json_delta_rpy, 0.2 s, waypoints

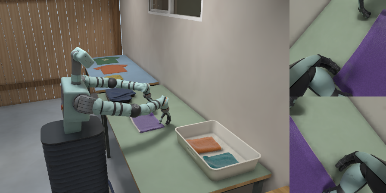R 650 -102 31, -38 0 -92, 90 21 -37, 55, tips 13 5 104, 17 72 105, 4 72 105. L 622 122 45, -37 0 -93, -91 21 36, 57, tips 12 -4 104, 18 -74 105, 3 -73 105. Base. Camera -70 -1581 939, 33 86 -38, 93 -37 -3

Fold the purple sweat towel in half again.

{"right": {"position": {"x": -0.1, "y": 0.2, "z": 0.1}, "grip": 0.70, "thumb": {"thumb_x": 0.0, "thumb_y": -0.5, "thumb_z": -0.1}, "index": {"index_x": -0.3, "index_y": 1.5, "index_z": -0.3}, "middle": {"middle_x": 0.2, "middle_y": 0.9, "middle_z": -0.3}}, "left": {"position": {"x": -0.1, "y": 0.0, "z": 0.0}, "thumb": {"thumb_x": 0.0, "thumb_y": -1.0, "thumb_z": 0.0}, "index": {"index_x": 0.0, "index_y": 0.2, "index_z": 0.1}, "middle": {"middle_x": 0.0, "middle_y": -0.1, "middle_z": 0.0}}, "base": {"forward": 0.3, "left": 0.2, "turn_left": 0.0}}
